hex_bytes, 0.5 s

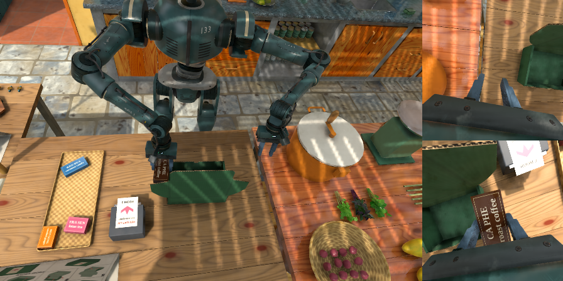R -90 869 468, 0 98 -21, -100 0 -1, 57. L 321 813 532, 0 97 -25, -100 0 0, 36. Base. Camera 1023, 10 81 57, 99 -12 0

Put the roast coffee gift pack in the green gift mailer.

8513A29A5833818722930800800800800800800ABE800800800
